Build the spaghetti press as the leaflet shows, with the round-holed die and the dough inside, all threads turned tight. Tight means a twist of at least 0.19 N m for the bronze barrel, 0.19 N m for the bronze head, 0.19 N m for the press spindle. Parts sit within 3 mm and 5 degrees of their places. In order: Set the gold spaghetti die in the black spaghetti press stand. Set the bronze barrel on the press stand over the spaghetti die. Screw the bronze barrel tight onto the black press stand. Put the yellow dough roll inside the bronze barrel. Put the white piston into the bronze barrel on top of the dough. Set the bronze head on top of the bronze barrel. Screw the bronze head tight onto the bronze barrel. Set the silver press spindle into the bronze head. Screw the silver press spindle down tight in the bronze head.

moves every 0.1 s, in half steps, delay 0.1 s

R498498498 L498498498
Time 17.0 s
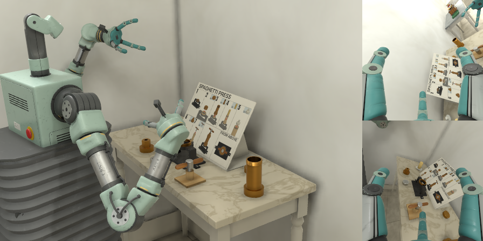C519 R484630618491520598600505508142t500418647i571541647m429541647e452672536 L446575732588508453454542421142t500582647i571459647m429459647e358631752

B500500497
B502499491
B504499481
B506498471
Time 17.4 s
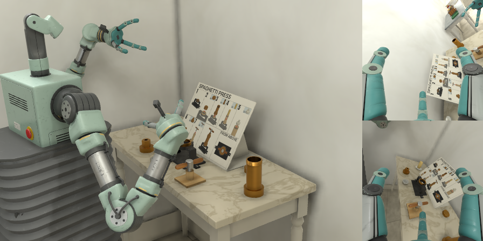C519 R485630615495520598600505504142t500418647i571541647m429541647e450672534 L450575730586508450452542423142t500582647i571459647m429459647e362631753

B507497461
B508496453
B510496444
B511495437
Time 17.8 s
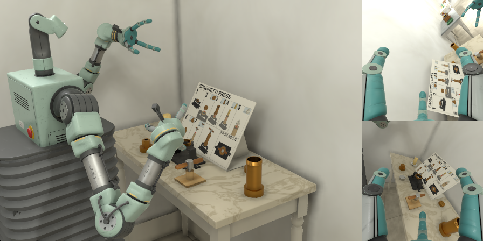C519 R487630603506521598600505492142t500418647i571541647m429541647e442672526 L466576721580508440443541429142t500582647i571459647m429459647e383631754

B513494430
B513494425
B514494420
B515493417
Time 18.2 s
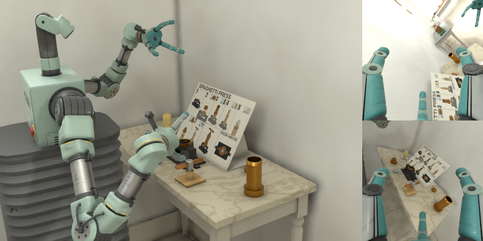C519 R486630578530521593595505469142t500418647i571541647m429541647e427672515 L494576697563508423428541445142t500582647i571459647m429459647e416631750

B516493415
B515493414
B515493413
B515492415
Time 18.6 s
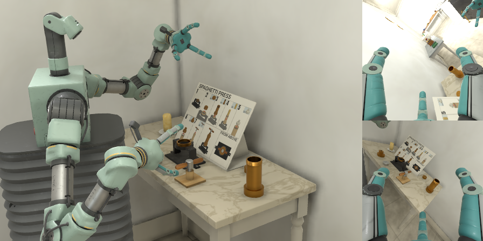C519 R480630556549521585586505449142t500418647i571541647m429541647e406672507 L514576671545508411417541462142t500582647i571459647m429459647e454631738

B515493417
B514493421
B513494426
B512495432
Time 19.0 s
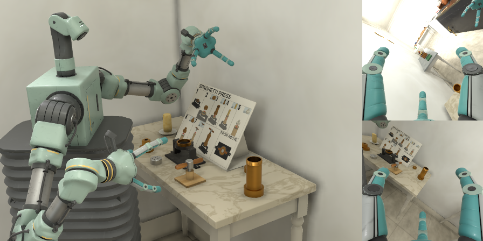C519 R469630535567520572572505431142t500418647i571541647m429541647e386672503 L528576639524508403411541481142t500582647i571459647m429459647e484631718

B511496439
B510496446
B508496455
B507497464
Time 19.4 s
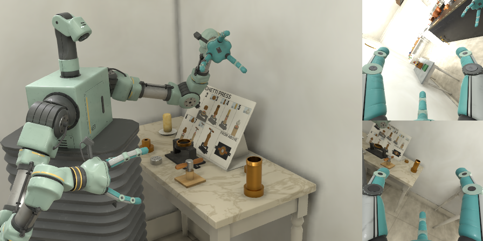C519 R458630521578521559559505420142t500418647i571541647m429541647e372672504 L534576614507508401409541497142t500582647i571459647m429459647e503631700

B505498473
B503499483
B501500492
hold
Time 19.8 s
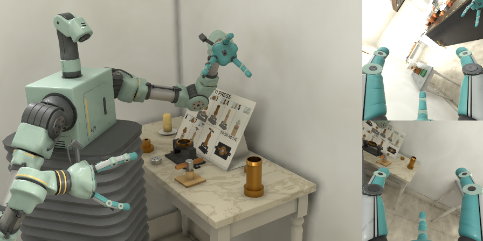C519 R455630518580520556556505417142t500418647i571541647m429541647e367672505 L534575607503508400409541501142t500582647i571459647m429459647e509631693

hold
hold
hold
hold
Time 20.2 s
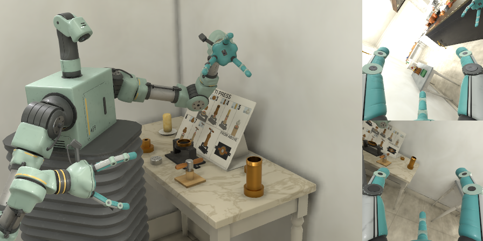C519 R455630518580520556556505417142t500418647i571541647m429541647e367672505 L534576607503508400409541501142t500582647i571459647m429459647e509631693

hold
hold
L502508510499498523500t500496500i496502500m504502500
L506524519499496545500t500488500i489506500m510506500
L516558538497494576500t500488500i490506500m510506500
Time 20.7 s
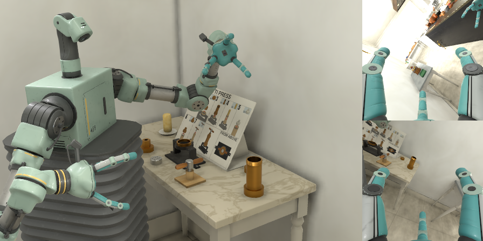C519 R455630518580520556556505417142t500418647i571541647m429541647e367672505 L535577608503508400406533500137t500577647i566462647m434462647e508632694

L526590556497492595500t500490500i491506500m509506500
L533614571496492603500t500494500i491506500m509505500e449578541
L536624576498492602500t500495500i490505500m510505500e444576544
L536626576504490599500t500495500i490505500m510505500e446560546
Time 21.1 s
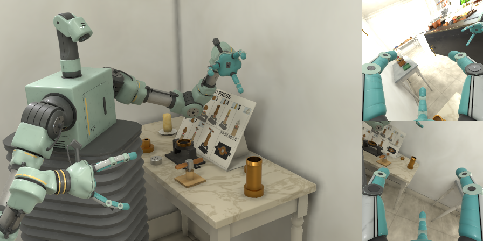C519 R455630518580520556556505417142t500418647i571541647m429541647e367672505 L540593618503508400402480495111t500566647i554469647m446469647e501643700

L536624574511488596500t500494500i490505500m510506500e451538551
L535622572525486591500t500493500i490506500m510506500
L533620571538482586500t500492500i490506500m510506500
L532616569551480579500t500491500i490506500m510506500
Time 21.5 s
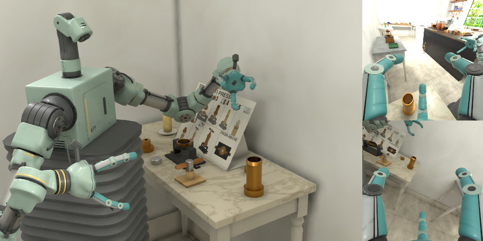C519 R455630518580521556556505417142t500418647i571541647m429541647e367672505 L546616631503523403430431481085t500556647i541476647m459476647e494646709

L530610565560476572500t500491500i496503500m504503500
L529602561564472564500t500491500i496503500m504503500
L528596556568470555500t500491500i497502500m503502500
L527592552569466549500t500498499i494503499m506503499
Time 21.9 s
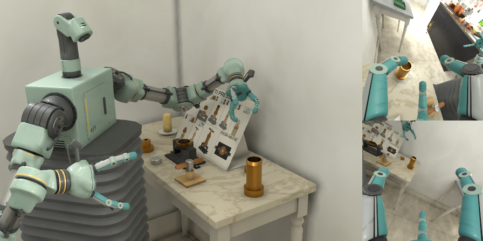C519 R455630518580521556556505417142t500418647i571541647m429541647e367672505 L551633640503552415459423451071t500546647i537479647m463479647e494636717

L524588548572464542500t500489498i483509496m517509496e527446492
L522588547571462539500t500498499i498501499m503501499
L521586545572460532500t500489499i492505498m509505498
L523588540571456528500t500500501i509495502m492495502
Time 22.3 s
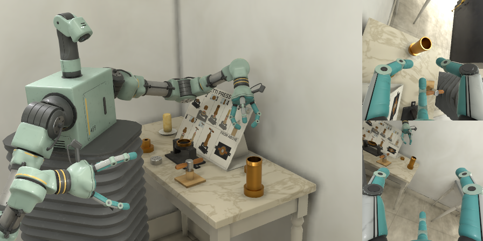C519 R455630518580521556556505417142t500418647i571541647m429541647e367672505 L555650649501584446492446416051t500538646i527484645m473484645e498628715

L522588538572454524500t500501501
L522592538571450520500
L520596539569446517500i503498500m496498500
L518600537559442510500
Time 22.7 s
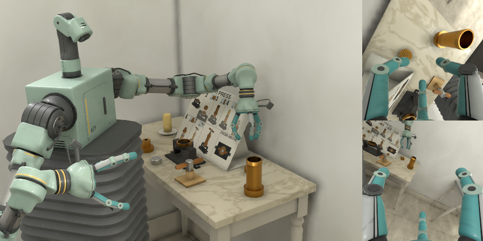C519 R455630518580521556556505417142t500418647i571541647m429541647e367672505 L559664655500598478519479404064t500540647i535480647m466480647e503623709

L515598532548444506500e520506459
L511578522531454502500e512510471
L507552515516468501500e505504485
L502528508504480499500
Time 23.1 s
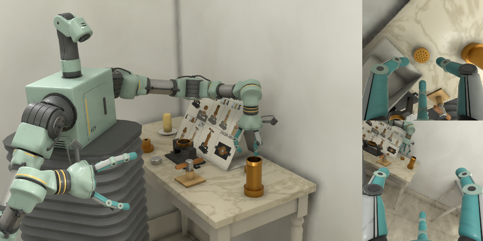C519 R455630518580521556556505417142t500418647i571541647m429541647e367672505 L561679660500600500546500411065t500540647i535480646m465480646e506625704

L499516504500490500500
hold
L498502500500498500500
hold
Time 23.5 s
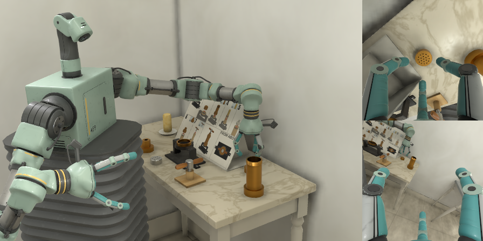C519 R455630518580521556556505417142t500418647i571541647m429541647e367672505 L561681661500600500549500413065t500540647i535480646m465480646e506625704

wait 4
L498496502
L496494503
hold
hold
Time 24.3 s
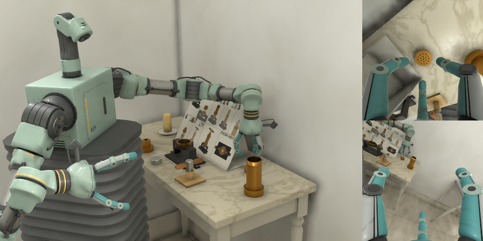C519 R455630518580521556556505417142t500418647i571541647m429541647e367672505 L561680661500600500549500413065t500540647i535480646m465480646e505625704

hold
hold
L500510498
L500524498
L499542496
